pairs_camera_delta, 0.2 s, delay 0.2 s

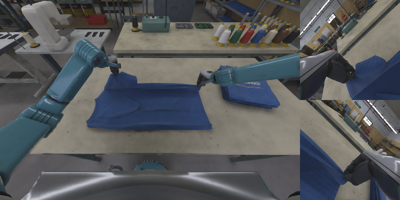R 314 -103 640, 0 45 89, 1 -89 45, 0, tips 15 35 124, 21 47 124, 5 47 124. L -189 -151 562, 0 49 87, 0 87 -49, 0, tips 13 -37 125, 22 -49 125, 3 -50 125. Base. Head 0 54. Camera 531, 0 -58 -81

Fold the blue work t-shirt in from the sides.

R: position x=+0 y=+5 z=-8 rotation rx=+4.6 ry=+0.0 rz=+0.0 thumb thumb_x=+3 thumb_y=+28 thumb_z=-12 index index_x=-3 index_y=-18 index_z=-10 middle middle_x=+0 middle_y=-8 middle_z=-5 | L: position x=+1 y=+10 z=-16 rotation rx=+4.9 ry=+0.0 rz=+0.0 thumb thumb_x=+5 thumb_y=-31 thumb_z=-14 index index_x=-4 index_y=+20 index_z=-10 middle middle_x=+3 middle_y=+8 middle_z=-4 | base forward=+0 left=+0 turn_left=+0.0 | head pan=-0.1 tilt=+0.0
